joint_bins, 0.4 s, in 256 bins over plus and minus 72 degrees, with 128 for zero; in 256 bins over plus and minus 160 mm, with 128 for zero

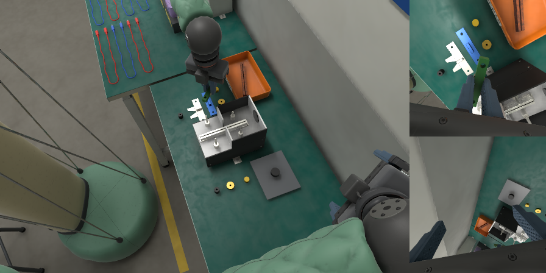R joints 38 29 -18 88 66 -91 66, 898 -268 329, 22 56 -80, -61 -56 -56, 110. L joints 66 41 -96 110 -116 76 -45, 645 117 137, -1 0 -100, 88 -48 -1, 13. Torso joints 917. Base. Camera 666 -416 836, -6 47 -88, 99 -6 -10

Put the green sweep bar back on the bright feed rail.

128 128 128 128 128 128 128 255 128 115 136 117 131 135 174 0 127 128 128 128
